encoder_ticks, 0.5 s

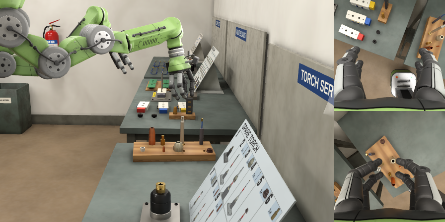R joints -16 50 49 1 127 117 -65, 693 -80 1032, 15 -20 -97, -77 -64 1, 29, tips 18 -23 146, 18 22 147, -18 22 147, -18 -23 147. L joints 13 -20 90 68 63 -144 137, 535 275 1095, 46 0 -89, 0 -100 0, 126, tips 18 74 147, 18 -74 147, -18 -74 147, -18 74 147. Torso joints 713. Base. Camera 177 -1447 1363, 30 92 -26, 95 -31 1
1865,2618,2611,2065,3497,3382,1310,29,18,-23,146,18,22,147,-18,22,147,-18,-23,147,2193,1820,3074,2818,2765,413,3611,126,18,74,147,18,-74,147,-18,-74,147,-18,74,147,713,0,0,2048

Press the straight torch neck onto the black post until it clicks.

1839,2299,2817,2203,3687,3069,938,30,18,-23,146,18,23,147,-18,23,147,-18,-23,147,2193,1822,3072,2817,2765,413,3611,126,18,74,147,18,-74,147,-18,-74,147,-18,74,147,713,0,0,2048
